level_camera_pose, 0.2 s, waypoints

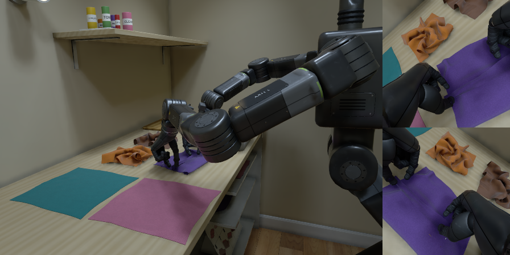R 4 368 1084, 13 96 -26, -94 20 27, 10, tips 15 29 124, 15 65 126, 7 44 74, -10 40 66, -21 39 59. L -77 368 959, 29 96 -2, 79 -25 -55, 10, tips 15 -30 124, 15 -64 126, 7 -44 74, -10 -40 66, -22 -40 59. Base. Camera 1191, 0 24 97, 100 2 0
R501592521513596474406520527010t500500500i500500500m500500500r500500500l500500500 L481592490529596498579475445010t500500500i500500500m500500500r500500500l500500500 B500500500

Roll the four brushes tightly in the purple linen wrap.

R501589521513596474406520527010t500500501i500501500l501500500 L480587490528596497579475444010t500500501m500499500l500500499
